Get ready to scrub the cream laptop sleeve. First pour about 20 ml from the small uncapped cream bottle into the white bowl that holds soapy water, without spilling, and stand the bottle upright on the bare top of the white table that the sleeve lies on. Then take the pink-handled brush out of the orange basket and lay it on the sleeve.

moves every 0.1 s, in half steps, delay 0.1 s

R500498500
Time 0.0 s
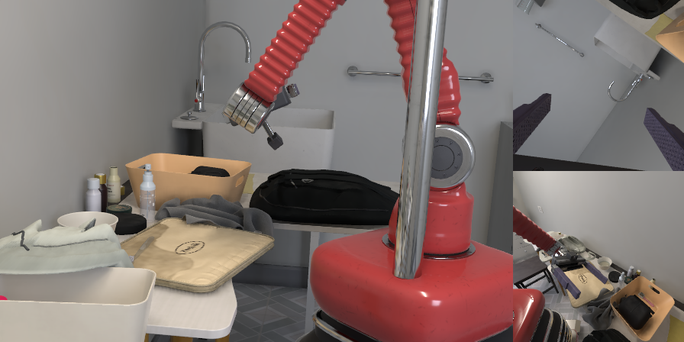C512 R508552665515507599410542510128

R495502504498504504500
R486506508494510512492
R474514515491516522500
R463520521487524530486
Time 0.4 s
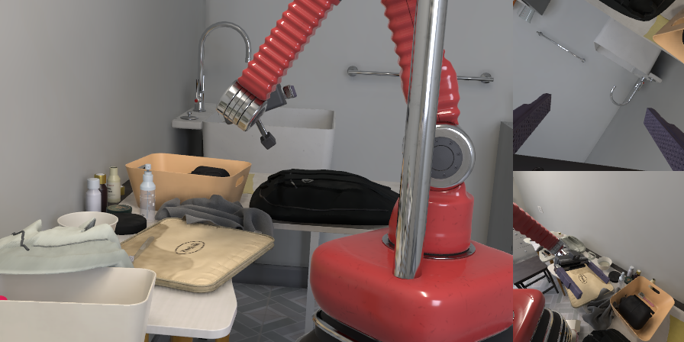C512 R506553666519511598408537514126

R455526527483530538500
R447530530481532542494
R445532530481534545500
R442532529481534545494
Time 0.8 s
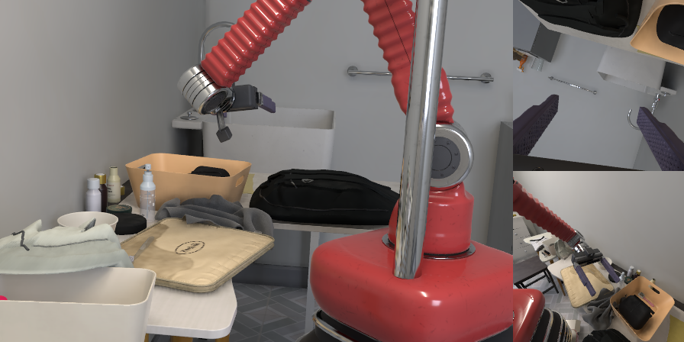C512 R496559672534528590406514532108

R442532529481534545500
R442532529479532546493
R441532528479532546500
R439530526481534545494
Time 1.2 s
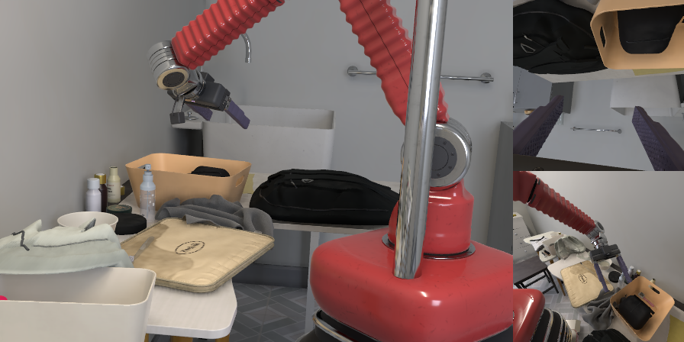C512 R484567679542553574417490554095

R438532527480534543500
R435532527481532545494
R435530527481532545500
R435530527481534545494
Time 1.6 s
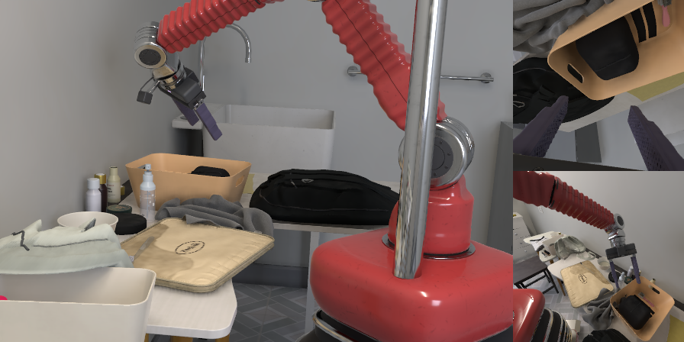C512 R471574685538574555439475575083

R433530528479534546500
R431530528481534547494
R431528528482534546500
R429526526481534545493
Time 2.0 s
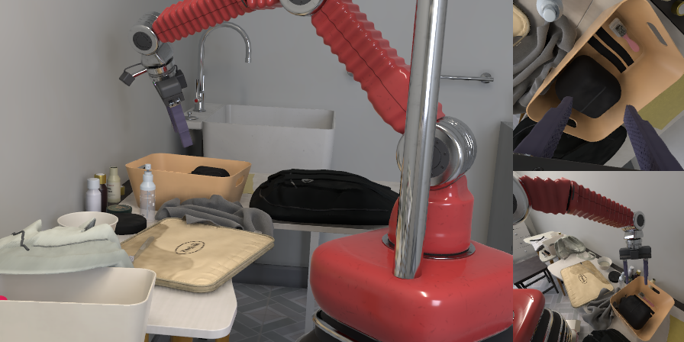C512 R456580691522590536470471591071

R429526526479534546500
R431526528479534546494
R429524529482534546500
R429524529482534546496
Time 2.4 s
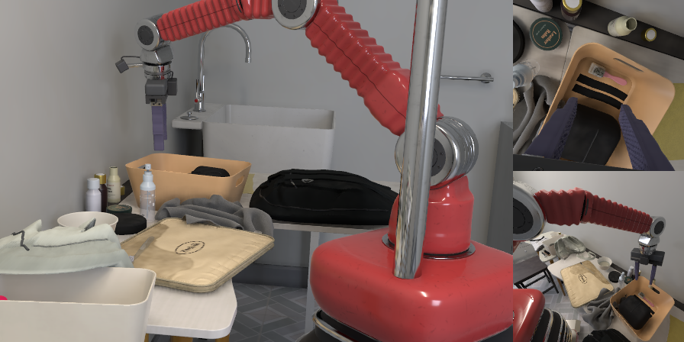C512 R442586697499598520502480598058

R433520528483532543500
R441516525483528538500
R453512518487522530500
R468508511491514522500
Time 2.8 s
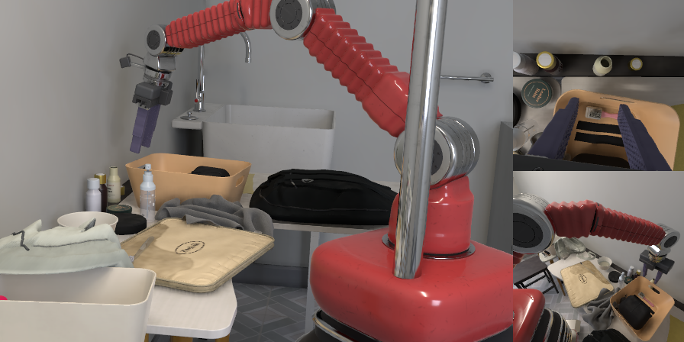C512 R428590703475596512528495596054

R485504506497508512500
R494500502
hold
hold
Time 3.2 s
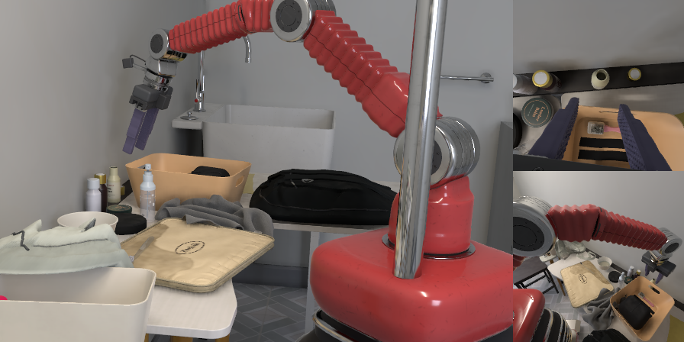C512 R425591705468594512533500594054

hold
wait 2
R502496496
hold
hold
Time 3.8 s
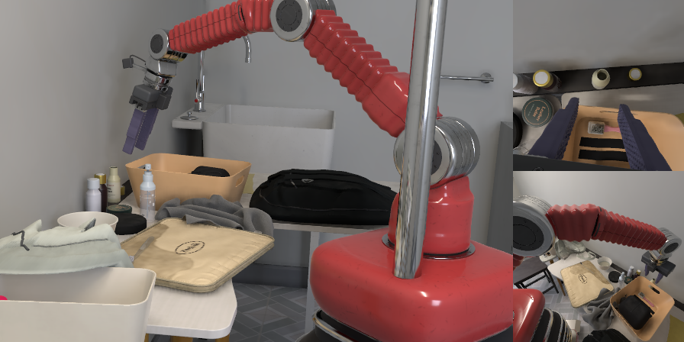C512 R425591704468594512533499594054

hold
R491510504
R479524509
R471538512
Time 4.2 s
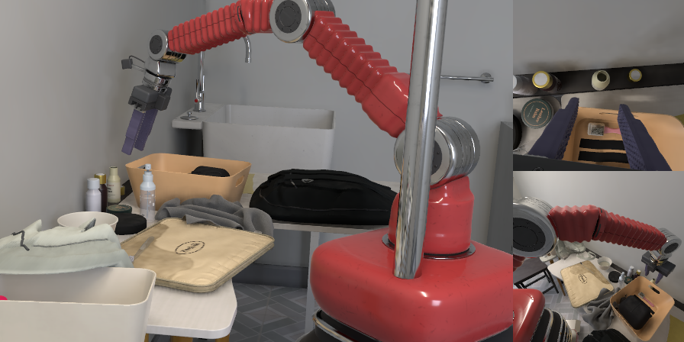C512 R424593705468594512533500594054

R468542511
R473548511
R478546507
R482546506
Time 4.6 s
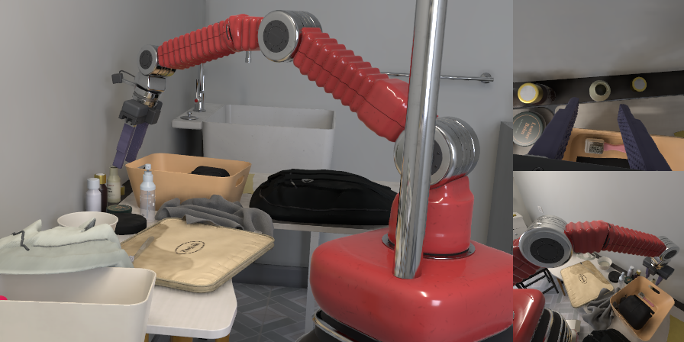C512 R418602707469594511533500594054

R482546506
R484548505
R484546505
R488536504
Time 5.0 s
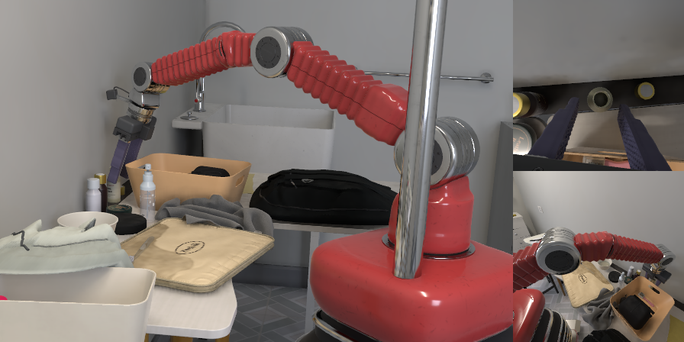C512 R414613708468594511533500594054

R491526504
R494512502
hold
hold
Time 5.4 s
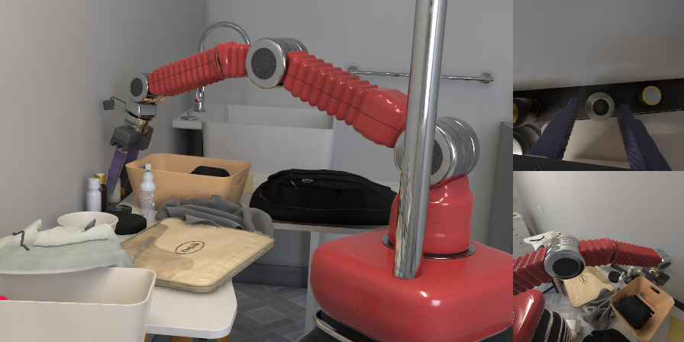C512 R412618709468594511533500594054

hold
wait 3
R500496500498498501500
hold
R501496502500500500500
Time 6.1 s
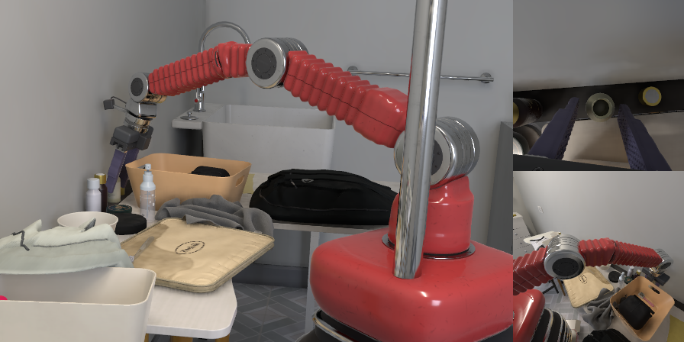C512 R412618709468594511532500595054

hold
hold
R502496499500500500476
hold
hold
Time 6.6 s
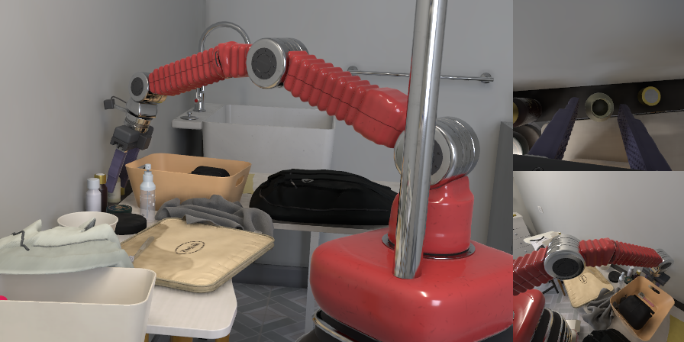C512 R412618709468594511532500595054

R500498500
hold
hold
R502498499500500500492
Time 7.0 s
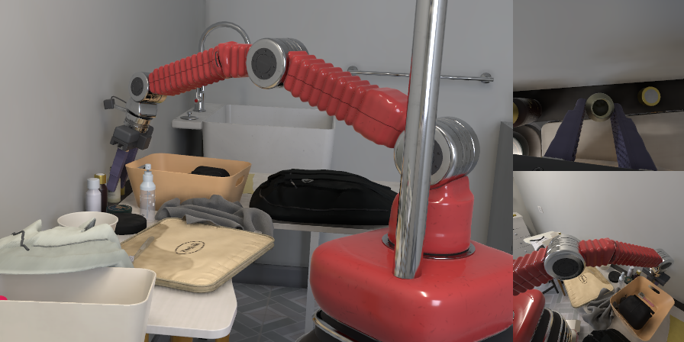C512 R412618710468594511532500595035

hold
hold
R500498500500500500504
hold
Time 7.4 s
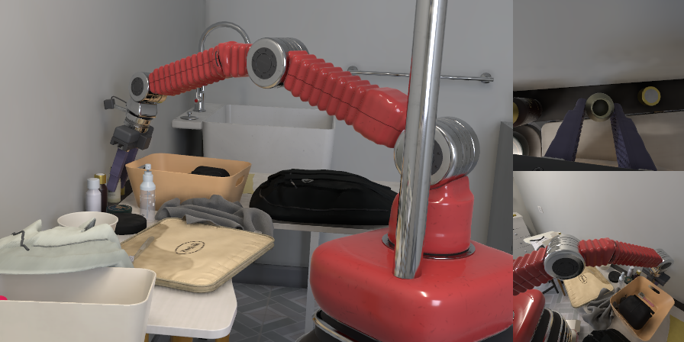C512 R412618709468594511532500595035

hold
hold
hold
hold
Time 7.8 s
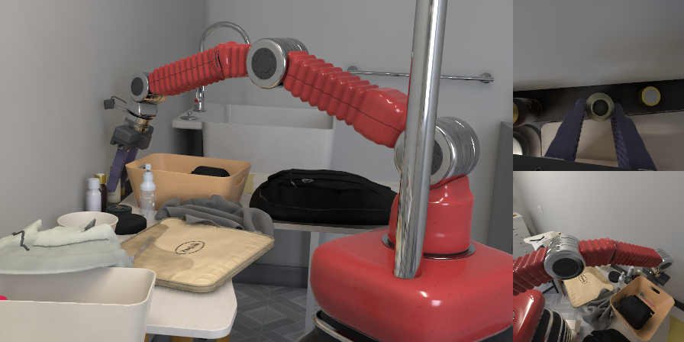C512 R412618710468594511532500595035

R503478498
R506454498
R508424497
R511408494502498499500
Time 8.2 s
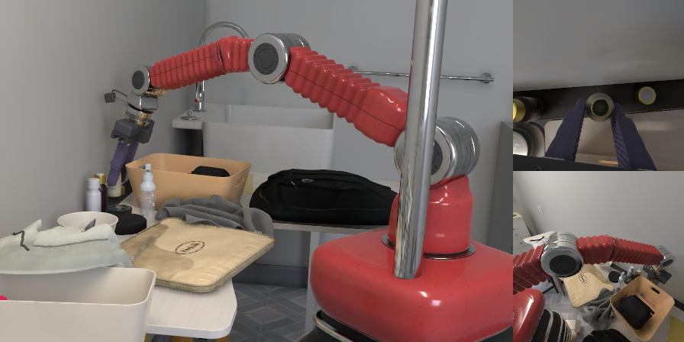C512 R413612709468594511532500595035

R511392492
R512390483502496496500
R513406458505488494500
R513430428508482491500
